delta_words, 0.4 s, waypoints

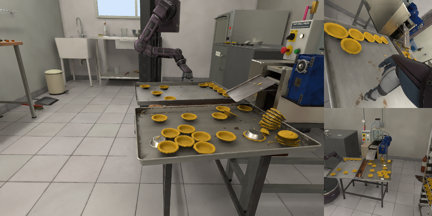R 185 300 1297, 0 100 0, 67 0 -74, 52, tips 12 -4 104, 12 83 105, 5 37 62, -8 33 55, -17 33 50. Base. Camera 359, 1 37 93, 100 -2 0

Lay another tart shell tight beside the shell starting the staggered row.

R left 154 down 6 near 41 ccw 8 open 1t500500500i500500500m500500500l500500500
